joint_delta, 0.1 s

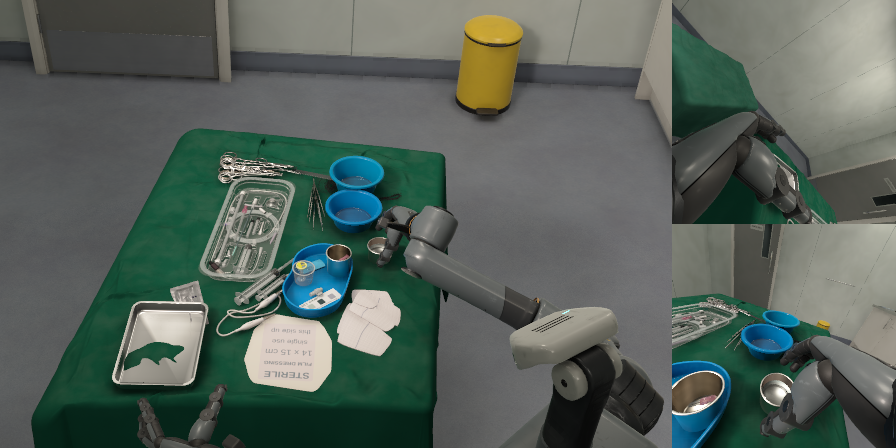R joints 31 49 -18 95 19 -75 81, 705 -378 44, 39 17 -91, 65 -75 13, 79, tips 17 -1 124, 28 94 125, 6 94 125, -17 95 121. L joints -8 50 -8 143 -7 -51 159, 539 240 183, 80 -60 4, -59 -76 28, 96, tips 17 13 122, 29 -106 123, 6 -107 125, -18 -107 121. Torso joints 528. Camera -238 701 1249, 55 -55 -63, -69 -73 3

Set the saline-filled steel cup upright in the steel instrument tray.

R500489487483481512508499t500500500i500500500m500501500r500500500 L500500500500500501500500
